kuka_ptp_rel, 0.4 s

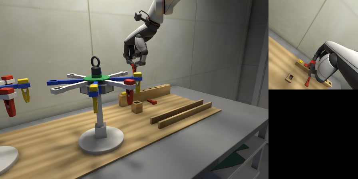R joints -7 32 78 8 37 -35, 802 151 207, 4 2 -100, 93 36 4, 3, tips 24 49 154, 26 83 156, 9 64 89, -14 60 80, -31 59 73. Torso joints 461. Base. Camera 64 407 329, 91 -31 -29, -33 -94 -2

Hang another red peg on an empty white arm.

PTP_REL {A1 -4.78, A2 -12.34, A3 11.06, A4 0.81, A5 2.08, A6 -3.30}
GRIP(0.0)
